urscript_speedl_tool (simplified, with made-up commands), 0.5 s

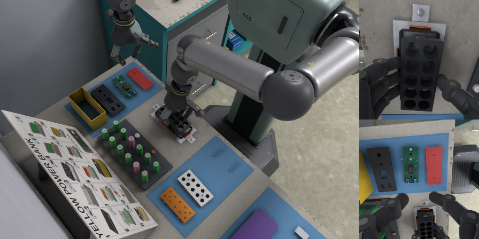R -115 810 719, 1 100 -1, 72 0 69, 28, tips 0 -24 145, 23 99 132, 0 22 147, -23 99 132. L 38 922 571, -8 100 -1, -72 -6 -69, 46, tips 0 32 144, 23 -31 146, 0 -31 146, -23 -31 146. Base. Camera 968, 5 85 52, 100 -6 0

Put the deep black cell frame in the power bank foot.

right: speedl(in_tool([0.001, 0.000, 0.000, 0.00, 0.00, 0.00]), a=5)
right: rq_move(199)
right: set_thumb([0.000, 0.000, 0.000])
right: set_index([0.000, 0.000, 0.000])
right: set_middle([0.000, 0.000, 0.000])
right: set_ring([0.000, 0.000, 0.000])
left: speedl(in_tool([-0.005, -0.004, 0.016, 0.04, 0.10, 0.00]), a=5)
left: rq_move(192)
left: set_thumb([0.000, 0.000, 0.000])
left: set_index([0.000, 0.000, 0.000])
left: set_middle([0.000, 0.000, 0.000])
left: set_ring([0.000, 0.000, 0.000])
set_base([0.000, 0.000, 0.000])
